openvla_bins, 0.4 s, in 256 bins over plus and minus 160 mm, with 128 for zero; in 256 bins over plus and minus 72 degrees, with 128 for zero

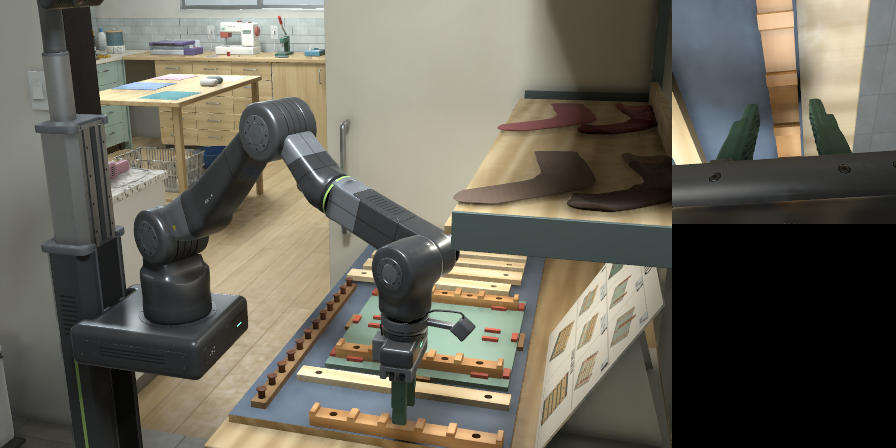R 101 273 1179, 2 95 31, -31 30 -90, 44. Base. Camera 685, -2 -95 -30

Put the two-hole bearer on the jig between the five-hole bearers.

128 136 130 128 128 128 103 128 128 128
